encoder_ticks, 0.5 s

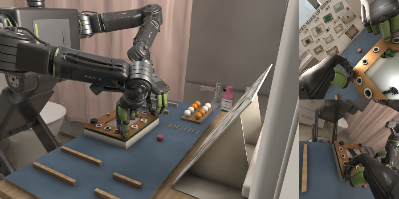R joints 88 22 -102 61 131 -86 -103, 494 -99 68, -1 -1 -100, -72 69 0, 16, tips 15 32 124, 24 62 125, 6 64 125, -10 43 56, -22 42 51. L joints 104 34 -121 113 50 -53 84, 492 94 69, 0 0 -100, -97 25 0, 16, tips 15 -31 124, 23 -63 125, 6 -62 124, -10 -43 56, -22 -42 51. Torso joints 360. Base. Camera 894 -661 423, -46 82 -34, 87 50 3
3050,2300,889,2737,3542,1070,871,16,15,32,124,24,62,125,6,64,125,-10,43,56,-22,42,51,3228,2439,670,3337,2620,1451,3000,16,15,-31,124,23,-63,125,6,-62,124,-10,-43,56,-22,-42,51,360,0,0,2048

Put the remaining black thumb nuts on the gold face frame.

3082,2446,853,2965,3517,1382,1251,1,16,48,119,22,55,123,6,57,122,-11,42,56,-22,42,51,3318,2445,531,3252,2974,1809,2358,2,17,-46,119,22,-55,122,6,-56,122,-10,-42,56,-22,-42,50,360,0,0,2048
